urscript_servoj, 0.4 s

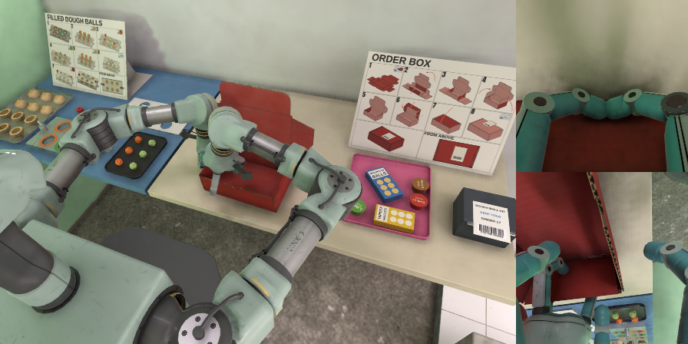R joints 85 22 -77 105 115 -99 -20, 479 19 886, 10 32 -94, -70 70 17, 94, tips 0 -55 147, 47 27 146, -48 28 146. L joints 86 19 -88 80 121 -108 -56, 562 79 814, 1 -1 -100, 88 48 1, 7, tips 0 11 128, 6 1 128, -14 -10 127. Torso joints 252. Base. Camera -16 -370 1593, 58 30 -76, 37 -92 -8
servoj([1.4798, 0.3760, -1.3377, 1.8387, 2.0132, -1.7363, -0.3498]) # right
rq_move(86) # right
set_thumb([0.000, -0.055, 0.147]) # right
set_index([0.047, 0.027, 0.146]) # right
set_middle([-0.048, 0.028, 0.146]) # right
servoj([1.5065, 0.3342, -1.5401, 1.3974, 2.1037, -1.8912, -0.9779]) # left
rq_move(243) # left
set_thumb([0.000, 0.011, 0.128]) # left
set_index([0.006, 0.001, 0.128]) # left
set_middle([-0.014, -0.010, 0.127]) # left
set_torso([0.252])
set_base([0.000, 0.000, 0.0000])

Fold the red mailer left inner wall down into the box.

servoj([1.4706, 0.3720, -1.3381, 1.8337, 2.0025, -1.7317, -0.3547]) # right
rq_move(85) # right
servoj([1.4890, 0.3312, -1.5435, 1.3888, 2.0942, -1.8852, -0.9888]) # left
rq_move(255) # left
set_thumb([0.000, 0.001, 0.122]) # left
set_index([-0.011, 0.007, 0.115]) # left
set_middle([0.002, 0.002, 0.117]) # left
set_base([0.000, 0.000, 0.0001])
